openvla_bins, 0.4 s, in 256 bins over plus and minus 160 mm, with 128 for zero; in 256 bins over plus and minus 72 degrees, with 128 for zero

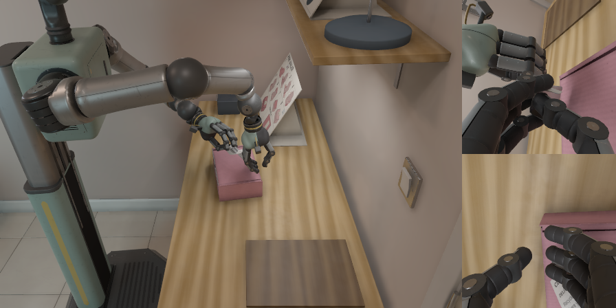R 99 35 1287, 18 81 56, -98 22 -1, 14, tips 0 -17 145, 23 15 147, 0 15 146, -23 13 146. L -2 -30 1332, 70 58 -41, -37 79 49, 0, tips 0 2 143, 23 5 144, 0 -9 149, -23 1 144. Base. Camera 903, -4 -82 -57

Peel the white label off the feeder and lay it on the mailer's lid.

127 128 129 128 128 128 29 128 128 128 128 128 128 128 128 128 128 129 128 128 129 128 128 128 128 0 128 128 128 128 128 128 128 128 128 128 128 128 128 128 128
